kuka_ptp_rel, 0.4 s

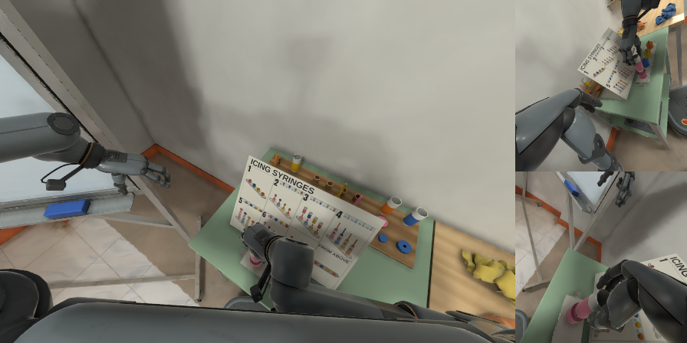R joints 6 39 -74 137 -9 -73 42, 289 19 140, 1 -2 -100, 75 66 -1, 44, tips 17 16 124, 26 77 125, 6 77 125, -13 40 66. L joints 61 112 -80 122 137 -45 -70, 419 349 254, 0 0 -100, -34 94 0, 96, tips 17 12 122, 29 -106 123, 6 -107 125, -13 -40 66. Torso joints 777. Base. Camera 125 4 724, 62 3 -79, 5 -100 0

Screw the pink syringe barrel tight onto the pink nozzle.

R: PTP_REL {A1 24.00, A2 12.00, A3 -2.21, A4 0.60, A5 47.20, A6 17.99, A7 -40.68}
R: GRIP(44.7)
L: PTP_REL {A1 -0.01, A2 0.07, A3 -0.03, A4 -0.05, A5 0.15, A6 -0.04, A7 -0.20}
